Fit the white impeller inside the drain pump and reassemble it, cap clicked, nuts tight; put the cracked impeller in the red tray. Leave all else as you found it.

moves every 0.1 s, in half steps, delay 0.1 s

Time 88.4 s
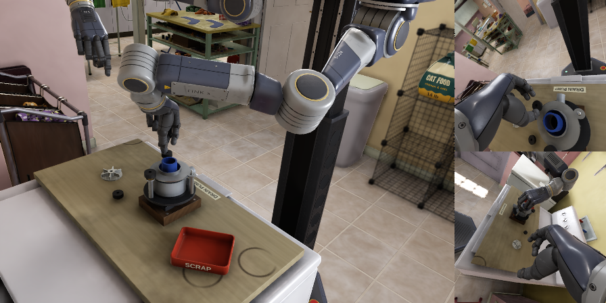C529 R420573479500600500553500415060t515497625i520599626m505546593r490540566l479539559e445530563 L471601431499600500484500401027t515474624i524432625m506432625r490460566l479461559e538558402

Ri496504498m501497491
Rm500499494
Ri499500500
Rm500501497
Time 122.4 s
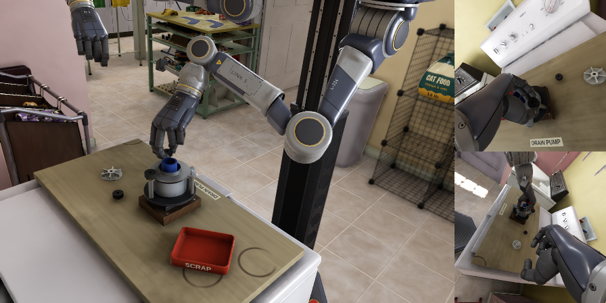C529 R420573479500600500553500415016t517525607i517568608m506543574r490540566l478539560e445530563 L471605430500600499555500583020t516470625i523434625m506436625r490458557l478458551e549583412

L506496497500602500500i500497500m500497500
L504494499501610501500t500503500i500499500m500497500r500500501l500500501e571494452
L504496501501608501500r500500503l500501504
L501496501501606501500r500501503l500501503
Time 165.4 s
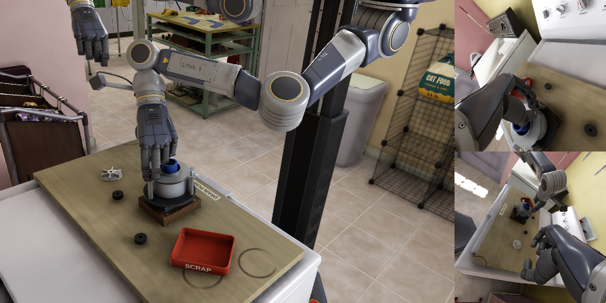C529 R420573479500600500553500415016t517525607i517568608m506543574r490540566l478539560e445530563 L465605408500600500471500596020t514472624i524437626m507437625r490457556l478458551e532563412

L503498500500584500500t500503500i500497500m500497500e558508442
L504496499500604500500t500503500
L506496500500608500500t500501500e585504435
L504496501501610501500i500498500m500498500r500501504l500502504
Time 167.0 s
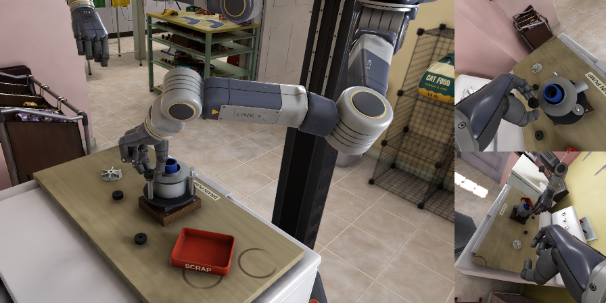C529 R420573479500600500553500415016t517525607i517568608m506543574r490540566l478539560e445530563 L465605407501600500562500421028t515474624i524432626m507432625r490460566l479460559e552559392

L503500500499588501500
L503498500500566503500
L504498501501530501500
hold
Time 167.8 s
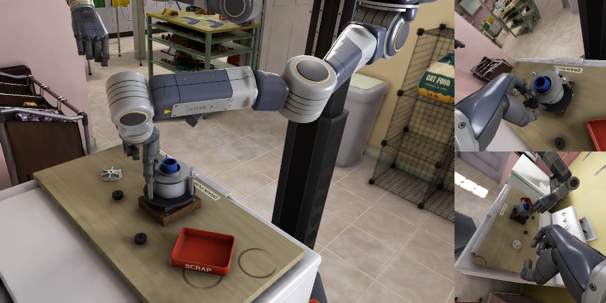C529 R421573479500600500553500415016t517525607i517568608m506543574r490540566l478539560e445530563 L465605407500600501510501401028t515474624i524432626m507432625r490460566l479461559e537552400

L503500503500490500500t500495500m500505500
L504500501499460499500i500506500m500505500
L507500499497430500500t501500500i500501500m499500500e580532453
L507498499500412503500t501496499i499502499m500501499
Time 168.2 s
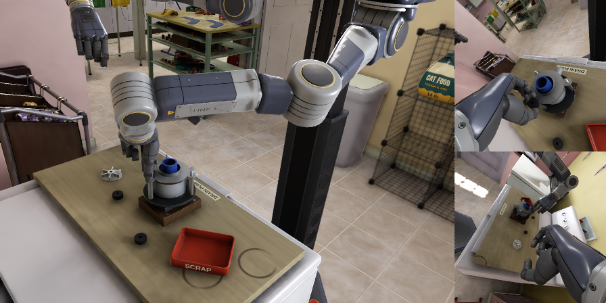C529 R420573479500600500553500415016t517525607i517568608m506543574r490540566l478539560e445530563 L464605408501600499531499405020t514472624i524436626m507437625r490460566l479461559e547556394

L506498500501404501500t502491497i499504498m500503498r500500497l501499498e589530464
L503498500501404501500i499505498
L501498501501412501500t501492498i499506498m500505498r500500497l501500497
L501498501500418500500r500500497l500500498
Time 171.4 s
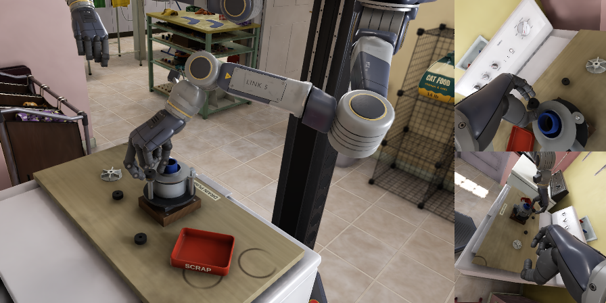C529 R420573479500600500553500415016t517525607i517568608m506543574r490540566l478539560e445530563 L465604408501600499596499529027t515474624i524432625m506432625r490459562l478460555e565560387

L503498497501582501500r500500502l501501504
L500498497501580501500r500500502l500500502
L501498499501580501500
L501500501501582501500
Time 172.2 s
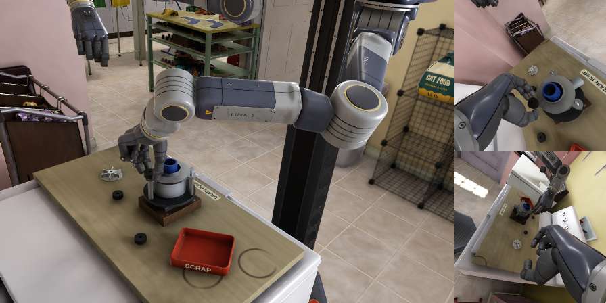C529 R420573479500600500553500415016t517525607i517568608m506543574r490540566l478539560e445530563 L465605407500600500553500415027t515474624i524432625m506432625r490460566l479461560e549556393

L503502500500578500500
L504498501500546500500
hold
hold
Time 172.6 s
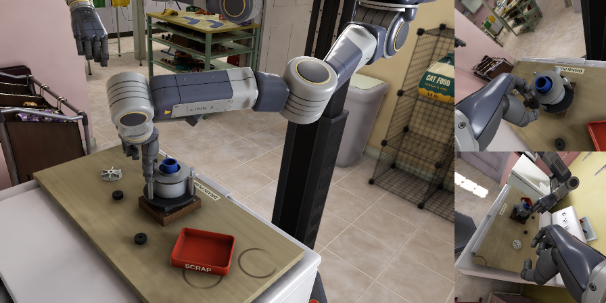C529 R420573479500600500553500415016t517525607i517568608m506543574r490540566l478539560e445530563 L464605408500600501510501400027t515474624i524432625m506432625r490460566l479461560e537552400

hold
hold
Lt500501500
L503500503500498500500t500496500i500505500m501504500
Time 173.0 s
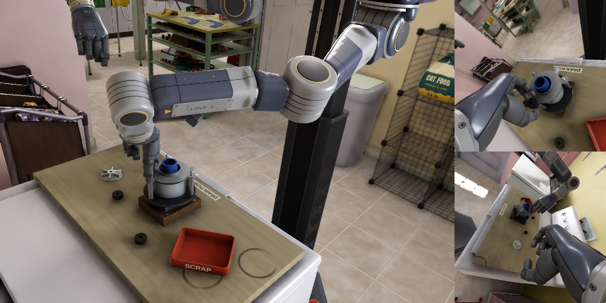C529 R421573479500600500553500415016t517525607i517568608m506543574r490540566l478539560e445530563 L465605407500600500510500401027t515474624i524432625m506432625r490460566l479461560e537552400

L504500501500490500500
L504500499500460500500i500505500m500504500e545514469
L506498500500430500500t500502500i500504500m500504500
L507498499500414500500t500499500i500501500m499500500
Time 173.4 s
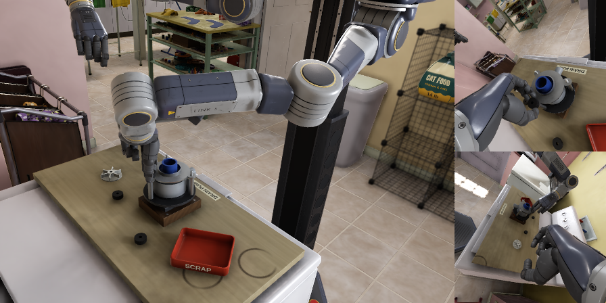C529 R420573479500600500553500415016t517525607i517568608m506543574r490540566l478539560e445530563 L464606407500600500531500405021t515472624i524436626m506436625r490460566l479461560e547555394

L506498500499406501500t501494499i499502499m500501499r500500498l500500498e589528464
L503498500499404501500t501490498i499504498m500503498r500500497l501500497
L503498500501410501500r500500497e558502479
L503498500501416501500i499506499m500505499r500500497l501499497e538502487
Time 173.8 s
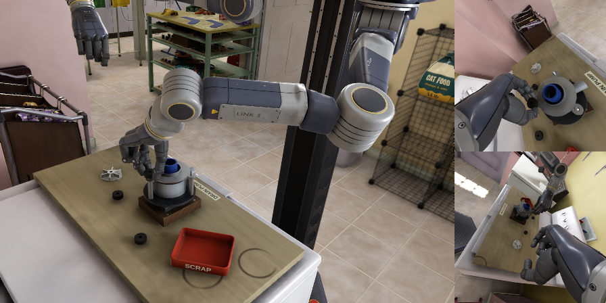C529 R421573479500600500553500415016t517525607i517568608m506543574r490540566l478539560e445530563 L465605408500600499585499447019t515470624i524437625m506436625r490460564l479461557e564559387

L503498500500418500500r500500497
L503498500500418500500r500500497l500500498
L503500500500418500500r500500497l500500498
L503500500500414500500
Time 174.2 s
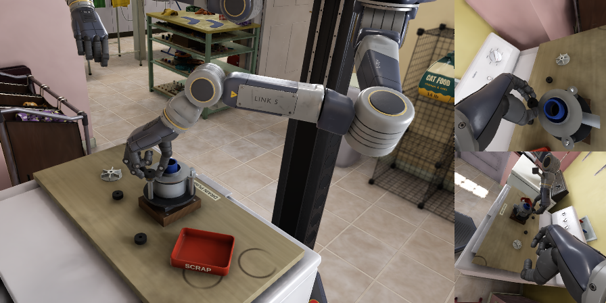C529 R420573479500600500553500415016t517525607i517568608m506543574r490540566l478539560e445530563 L465605408500600500600500507019t515470624i524437626m506436625r490460560l479460554e566559387

L503498500500408500500r500499497l500499498
L501498499500402500500e434508530
L501500499500394500500
L504498499499390501500t500492498r499499499l500499499e410502551
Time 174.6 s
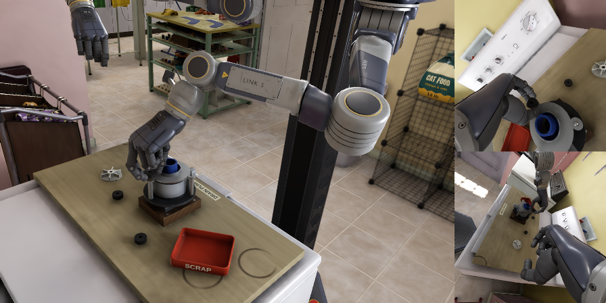C529 R420573479500600500553500415016t517525607i517568608m506543574r490540566l478539560e445530563 L465605408500600500571499570019t515470624i524437626m506437625r490459557l479460552e552562393

L504498499499390499500
L504500499499390499500e411494570
L504500499500392500500t500494499i500502499m500502499r500499499
L506498500500420500500r500499500
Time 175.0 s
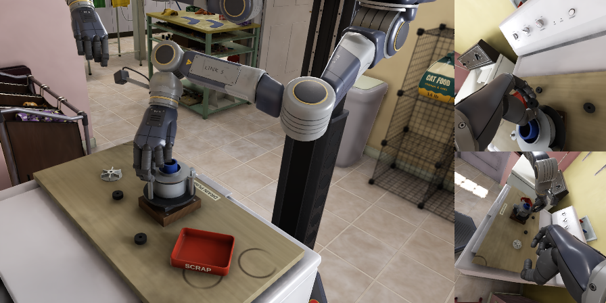C529 R420573479500600500553500415016t517525607i517568608m506543574r490540566l478539560e445530563 L464605408500600500495500600018t515471624i523438626m506437625r490458556l478459551e534561407

L506498500499466499500t501492498i500503499m500503499
Lt501491498i499504499
L506500500500500500500t500494498i499503499m500503499
Lm500502499
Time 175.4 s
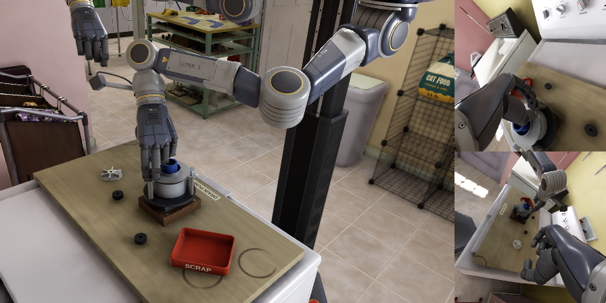C529 R420573479500600500553500415016t517525607i517568608m506543574r490540566l478539560e445530563 L465605408501600500470500595019t515471624i524437625m506437625r490457557l478459551e531560411

hold
L503500500500502500500t500497500i500501500m500501500
L503498500500504500500t500500501i500500501m500500501
L504498499500532500500t500502500i500498500m500498500
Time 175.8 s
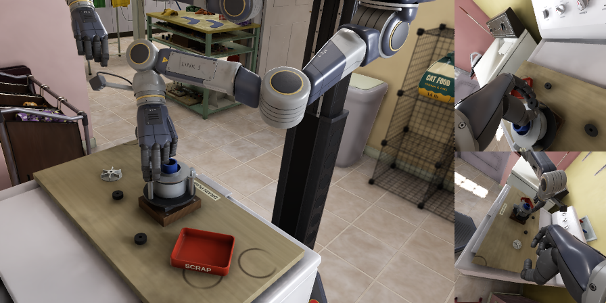C529 R420573479500600500553500415016t517525607i517568608m506543574r490540566l478539560e445530563 L465605408501600500470500595020t515471624i524437626m506437625r490457557l478459551e531560411

L504498499501574501500t500503500i500497500m500497500e551504446
L504496499501600501500t500503499i500497499m500497499
L504494499500608500500t500502500i500497500m500497500r500501502l500501501e582498432
L503494500500610500500
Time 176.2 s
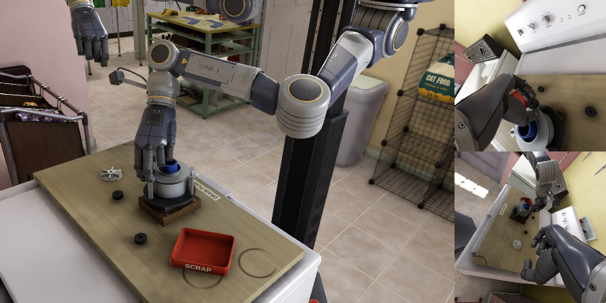C529 R420573479500600500553500415016t517525607i517568608m506543574r490540566l478539560e445530563 L465605407501600500528500596026t515474624i524434625m506433625r490457557l478459551e545561397

L503496503501610501500r500502506l501502505e587494446
L503496503501604501500r500500504l501501504
L503494500501598501500r500500503e568484466
L501496499501592501500r500500502l500500502e548476474
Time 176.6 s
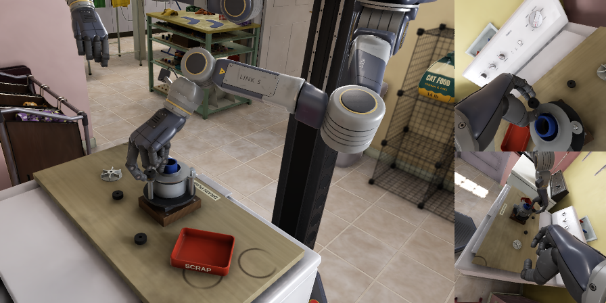C529 R420573479500600500553500415016t517525607i517568608m506543574r490540566l478539560e445530563 L465604408501600499589499546028t515475624i524432626m506432625r490459562l479461556e562559388

L501498499501586501500r500500502
L501498499501580501500r500500502l500500502
L500498497501578501500r500500502l500500502
L501500499501578501500
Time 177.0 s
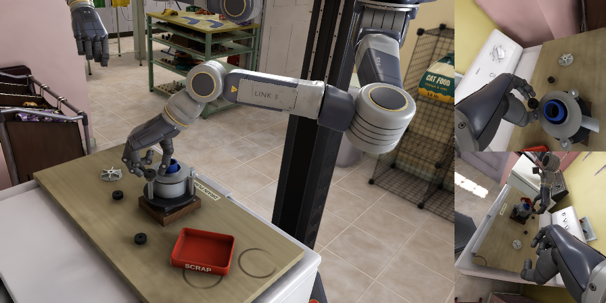C529 R420573479500600500553500415016t517525607i517568608m506543574r490540566l478539560e445530563 L465604408501600499599499483028t515475624i524432626m506432625r490459564l478461558e566557386

L503500500501580501500r500501501
L503502500500588500500r500501501e444496520
L503502500500596500500
L501500501499596501500
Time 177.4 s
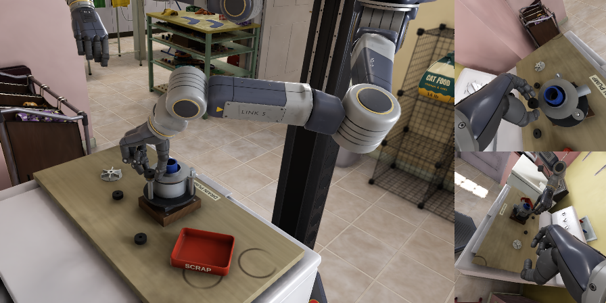C529 R420573479500600500553500415016t517525607i517568608m506543574r490540566l478539560e445530563 L465605407501600500569499427028t515475624i524432626m506432625r490460566l478461559e555557390

L501502501500590503500
L503500500500578500500
L504498501500548500500
hold
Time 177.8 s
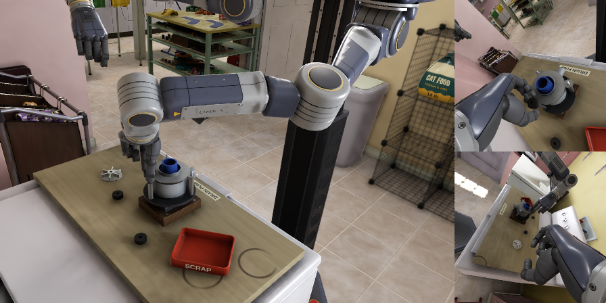C529 R420573479500600500553500415016t517525607i517568608m506543574r490540566l478539560e445530563 L464605408500600500513500401028t515475624i524432626m506432625r490460566l478461559e537551400

hold
L507500496
Lt500496500i500505500m500504500
Lt500495500i500506500m500505500
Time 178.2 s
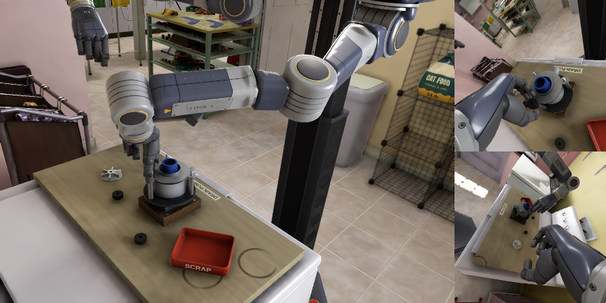C529 R421573479500600500553500415016t517525607i517568608m506543574r490540566l478539560e445530563 L465605407500600500510500401028t515475624i524432626m506432625r490460566l478461559e537551400

L503500503500490500500t500495500i500506500m500505500
L503500500500460500500t500496500i500501500m500505500e547512467
L504500499500430500500t500497499i499502499m500501499
L507498499500412500500t500492497i499505498m500502498r500499498l501500499
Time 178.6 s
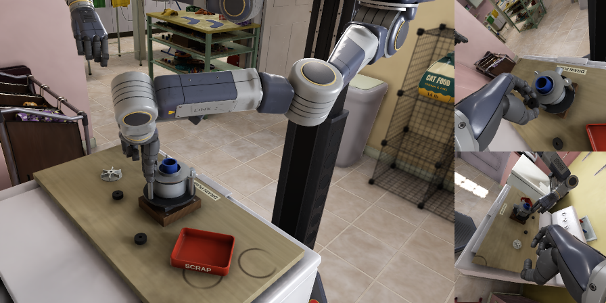C529 R420573480500600500553500415016t517525607i517568608m506543574r490540566l478539560e445530563 L464605408500600500531500405020t516471625i524437626m506437626r490460566l478461559e547554393

L506498500500404500500t500490497i499506498m500504498r500500497l501499497e589524461
L504498501500406500500r500500497
L503498503500414503500t500492498r500500497l501500498
L501498501500420503500r500500497l500500498
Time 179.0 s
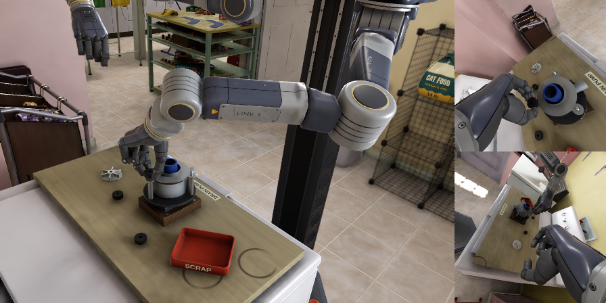C529 R420573479500600500553500415016t517525607i517568608m506543574r490540566l478539560e445530563 L465605407500600500585500447018t515470624i524437625m506437625r490460563l479460556e564558387

L501498501500422500500r500500497l500500498
L504500501501422499500r500500497l500500498e503494497
L504500501501422499500r500499497l500499498
L503498500500416500500
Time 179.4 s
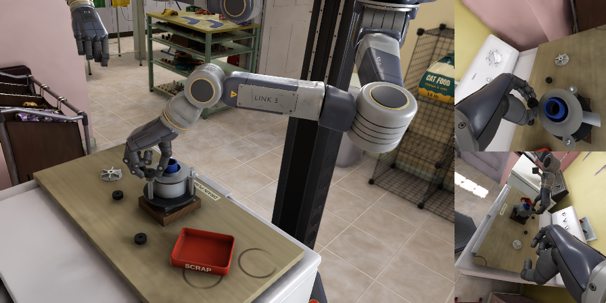C529 R420573479500600500553500415016t517525607i517568608m506543574r490540566l478539560e445530563 L465605408500600500600500504018t515470624i524437625m506437625r490460559l479460554e566557386

L501498501500408500500t501492498r500499498l500499498
L501500501500402500500
L501500499499396499500e418506540
L501498499499392499500r499499499
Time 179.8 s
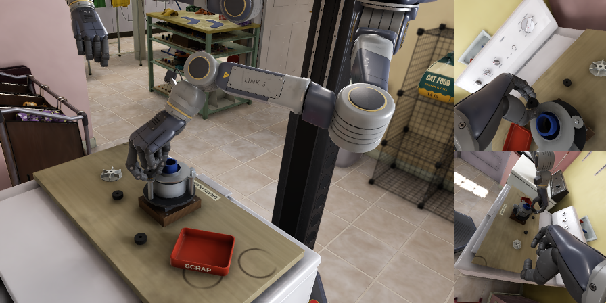C529 R420573479500600500553500415016t517525607i517568608m506543574r490540566l478539560e445530563 L465605408500600501574500567018t515470624i524437625m506437625r490459557l478459552e553559392

L503498500499390499500e405498561
L503500500499390499500
L503498500499390499500
L506500500500410497500e434492564
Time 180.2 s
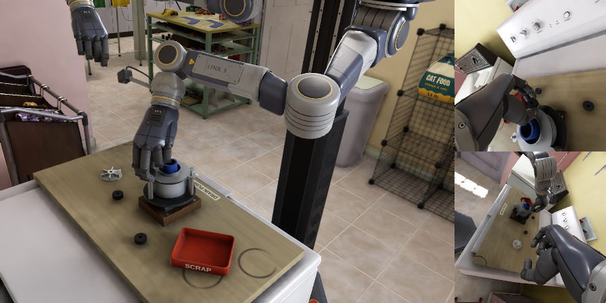C529 R420573479500600500553500415016t517525607i517568608m506543574r490540566l478539560e445530563 L464605408500600500511500599018t515471624i524438625m506437625r490458557l478459551e539559402

L506500500501454499500
L506498500500486500500
L506498500
hold
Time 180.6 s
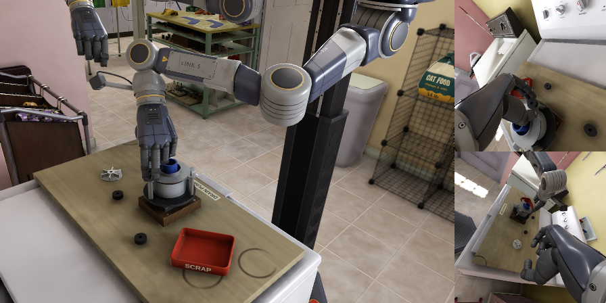C529 R420573479500600500553500415016t517525607i517568608m506543574r490540566l478539560e445530563 L465605408500600500469500595018t515470624i524438625m506437625r490458556l478459551e531559410

L504500501501502499500t500495499i500503499m500502499
L503500500501504499500t500499500i500501500m500501500
L503498500500504500500t500501500i500499500m500499500
L503496500500504500500t500502500i500497500m500497500
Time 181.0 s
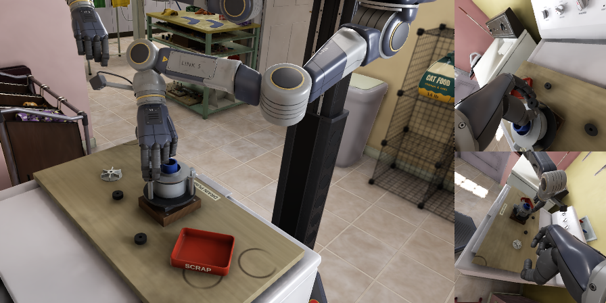C529 R420573479500600500553500415016t517525607i517568608m506543574r490540566l478539560e445530563 L465605408501600500471500596020t515472624i524437625m507437625r490458556l478459551e531559410

L504496499500524500500t500503500i500496500m500496500
L504496499500566500500
L504496501501598501500t500501500i500498500m500497500r500502502l500501502e569500433
L504494501501608501500i500499500r500502506l501503503
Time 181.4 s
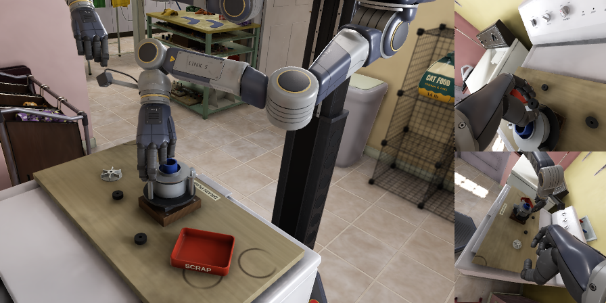C529 R420573479500600500553500415016t517525607i517568608m506543574r490540566l478539560e445530563 L464605408501600500505500600026t515474624i524433625m507433625r490458557l478459551e540559401

L506496500500608500500m500499500l501502505e585494437
L504498501500608500500
L501496501501604501500i500499500r500500502e582494457
L501496501501596501500r500500502l500500502
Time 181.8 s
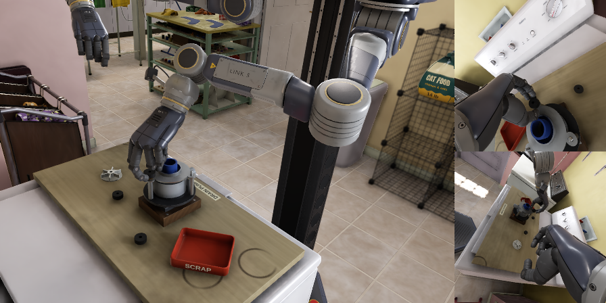C529 R421573479500600500553500415016t517525607i517568608m506543574r490540566l478539560e445530563 L465604408501600499577500564028t515474624i524432625m507431625r490460562l479461556e558558389

L501498499501590501500r500500502e552478473
L501500499501584501500r500500502l500500502
L501498496501580501500r500500502
L501496499501578501500
